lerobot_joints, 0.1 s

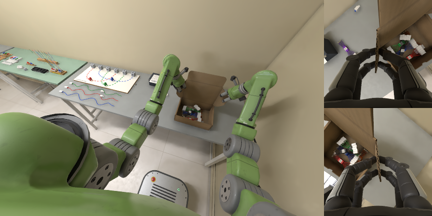R joints 8 25 40 60 65 -133 99, 678 -209 200, 36 23 -91, 63 -78 5, 0, tips 18 -8 145, 18 5 145, -18 8 145, -18 -5 145. L joints -7 21 48 54 54 -125 106, 676 83 199, 36 -22 -91, -61 -79 -6, 0, tips 18 6 146, 18 -7 146, -18 -8 146, -18 5 146. Torso joints 685. Base. Head 19 53. Camera 105 23 723, 56 19 -80, 32 -95 0
{"right_j1.pos": 7.7, "right_j2.pos": 25.0, "right_j3.pos": 40.4, "right_j4.pos": 60.0, "right_j5.pos": 65.1, "right_j6.pos": -132.7, "right_j7.pos": 98.6, "right_grip.pos": 0, "right_thumb_x.pos": 18.2, "right_thumb_y.pos": -8.2, "right_thumb_z.pos": 144.8, "right_index_x.pos": 18.4, "right_index_y.pos": 5.2, "right_index_z.pos": 145.4, "right_middle_x.pos": -18.4, "right_middle_y.pos": 8.0, "right_middle_z.pos": 144.8, "right_ring_x.pos": -18.4, "right_ring_y.pos": -5.4, "right_ring_z.pos": 145.2, "left_j1.pos": -6.8, "left_j2.pos": 21.3, "left_j3.pos": 48.3, "left_j4.pos": 54.1, "left_j5.pos": 54.0, "left_j6.pos": -125.1, "left_j7.pos": 106.0, "left_grip.pos": 0, "left_thumb_x.pos": 18.3, "left_thumb_y.pos": 6.0, "left_thumb_z.pos": 146.1, "left_index_x.pos": 18.4, "left_index_y.pos": -7.1, "left_index_z.pos": 146.0, "left_middle_x.pos": -18.4, "left_middle_y.pos": -7.9, "left_middle_z.pos": 145.8, "left_ring_x.pos": -18.4, "left_ring_y.pos": 5.4, "left_ring_z.pos": 145.6, "t1.pos": 684.9, "forward.pos": 0.0, "left.pos": 0.0, "turn_left.pos": 0.0, "pan.pos": 18.6, "tilt.pos": 53.2}

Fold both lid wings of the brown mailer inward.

{"right_j1.pos": 5.9, "right_j2.pos": 22.5, "right_j3.pos": 42.8, "right_j4.pos": 61.2, "right_j5.pos": 61.8, "right_j6.pos": -132.0, "right_j7.pos": 108.1, "right_grip.pos": 0, "right_thumb_x.pos": 18.4, "right_thumb_y.pos": 5.0, "right_thumb_z.pos": 138.1, "right_index_x.pos": 18.4, "right_index_y.pos": -14.9, "right_index_z.pos": 134.3, "right_middle_x.pos": -18.4, "right_middle_y.pos": -12.9, "right_middle_z.pos": 133.6, "right_ring_x.pos": -18.4, "right_ring_y.pos": 14.7, "right_ring_z.pos": 134.1, "left_j1.pos": -8.9, "left_j2.pos": 19.2, "left_j3.pos": 50.3, "left_j4.pos": 54.6, "left_j5.pos": 50.4, "left_j6.pos": -124.2, "left_j7.pos": 115.2, "left_grip.pos": 0, "left_thumb_x.pos": 18.4, "left_thumb_y.pos": -10.4, "left_thumb_z.pos": 137.7, "left_index_x.pos": 18.4, "left_index_y.pos": 16.2, "left_index_z.pos": 133.5, "left_middle_x.pos": -18.4, "left_middle_y.pos": 14.2, "left_middle_z.pos": 133.9, "left_ring_x.pos": -18.4, "left_ring_y.pos": -15.9, "left_ring_z.pos": 133.2, "t1.pos": 684.8, "forward.pos": 0.1, "left.pos": 0.1, "turn_left.pos": 0.0, "pan.pos": 18.6, "tilt.pos": 53.2}
